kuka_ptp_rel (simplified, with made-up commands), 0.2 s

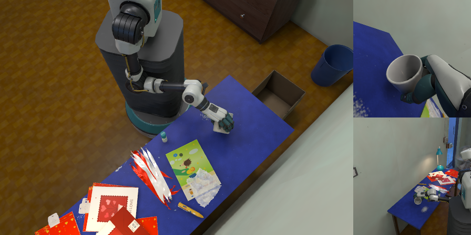R joints -3 7 114 -18 -48 13, 481 -319 80, 36 -29 -89, 91 -8 40, 72, tips 16 4 125, 21 90 126, 4 91 125, -13 88 122, -27 86 110. Torso joints 279. Camera 440 -782 1205, -15 36 -92, 96 28 -5

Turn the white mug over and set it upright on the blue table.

PTP_REL {A1 0.06, A2 -0.03, A3 -0.45, A4 -0.98, A5 0.14, A6 8.92}
GRIP(56.6)
